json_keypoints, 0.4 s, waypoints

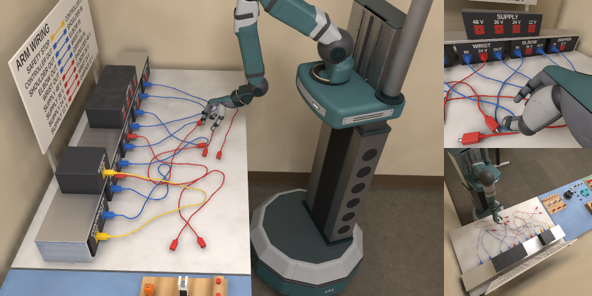R 459 -112 877, 52 31 -80, 51 -86 0, 17, tips 15 24 124, 15 70 126, 7 44 75. Base. Camera 766 1040 1814, -22 -72 -66, -96 29 1
{"arm": {"points": [397.4, -148.9, 973.3, 449.6, -96.2, 877.1, 468.9, -128.3, 877.3], "thumb": [15.2, 24.3, 124.2], "index": [15.0, 69.8, 125.5], "middle": [6.5, 43.7, 74.7]}, "base": [0.0, 0.0, 0.000]}

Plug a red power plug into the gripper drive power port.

{"arm": {"points": [394.8, -138.8, 968.2, 446.3, -84.5, 872.6, 466.1, -115.9, 872.7], "thumb": [15.3, 24.3, 124.2], "index": [14.7, 69.7, 125.6], "middle": [6.5, 43.8, 74.9]}}
